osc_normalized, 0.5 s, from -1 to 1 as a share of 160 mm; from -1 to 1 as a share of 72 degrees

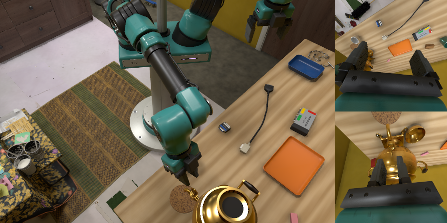R 870 -20 982, 32 24 -91, -60 80 0, 26. L 523 270 1186, 0 0 -100, 0 100 0, 94. Camera 1155 -114 1672, -60 7 -80, 12 99 0

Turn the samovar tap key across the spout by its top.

[0.090, 0.068, -0.301, 0.000, 0.000, 0.000, 0.66, 0.000, 0.000, 0.000, 0.000, 0.000, 0.000, -1.00]
